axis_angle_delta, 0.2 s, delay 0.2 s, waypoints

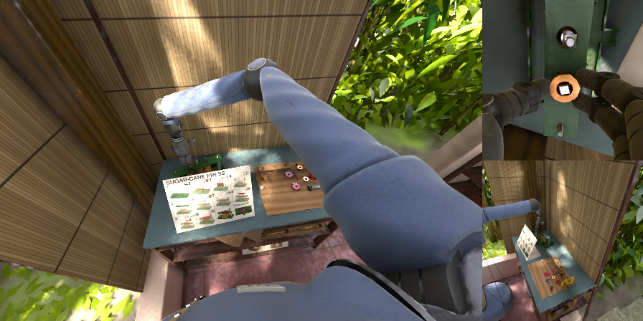R 838 148 176, 0 -1 -100, -96 -28 0, 24, tips 0 -24 176, 15 23 177, -15 22 178. Base. Head -13 46. Camera 138 -20 870, 68 -15 -72, -22 -98 0

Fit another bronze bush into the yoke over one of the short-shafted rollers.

position: -0.1 0.1 -1.3; rotation: 0.63 0.27 -0.73 0.1; gripper: 1.0; thumb: 0.0 1.0 -0.3; index: 0.0 -0.9 -0.3; middle: 0.0 -0.8 -0.2
base: 0.0 0.0 0.0
head: 0.1 0.0
